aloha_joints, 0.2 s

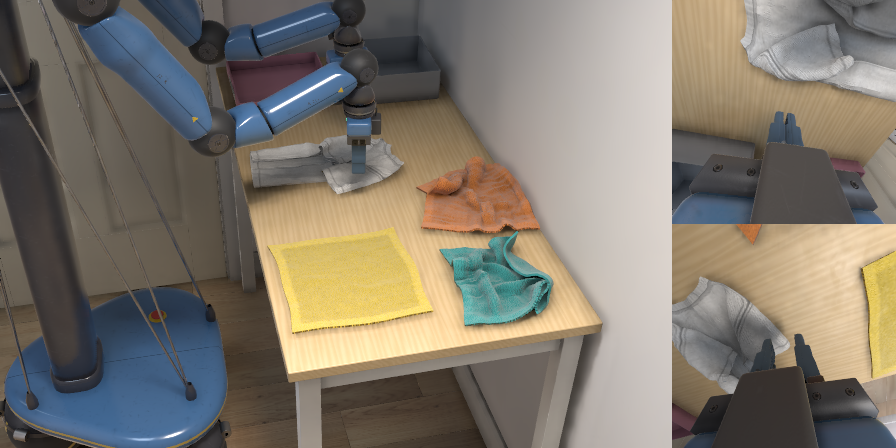R joints -11 25 85 0 -110 24, 569 -121 80, 0 0 -100, -22 -98 0, 30. L joints -10 31 79 0 -109 -80, 602 126 97, 0 0 -100, -100 0 0, 4. Torso joints 659. Base. Camera 200 -1659 1093, 16 79 -60, 98 -21 0
[-0.171, 0.535, 1.375, -0.004, -1.907, -1.398, 0.04, -0.194, 0.436, 1.485, -0.005, -1.918, 0.416, 0.32, 0.659, 0.000, 0.000, 0.000]

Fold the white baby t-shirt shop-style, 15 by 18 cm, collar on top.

[-0.172, 0.535, 1.375, -0.004, -1.907, -1.398, 0.07, -0.196, 0.420, 1.499, 0.003, -1.913, 0.552, 0.32, 0.659, 0.000, 0.000, 0.000]
